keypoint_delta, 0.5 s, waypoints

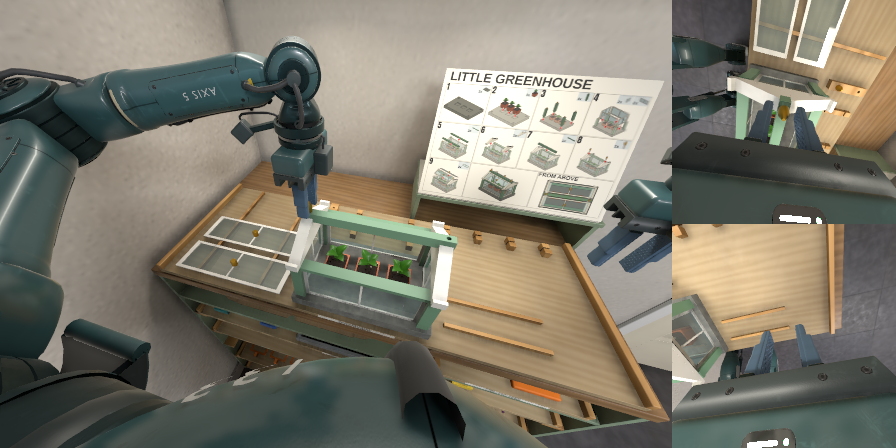R 419 284 216, 0 100 0, 96 0 -27, 32. L -52 273 332, -1 100 0, 28 0 96, 30. Base. Camera 490, 0 70 72, 100 0 0

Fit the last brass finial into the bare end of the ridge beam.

R500500500 L506469534510499498492499504 B500500500
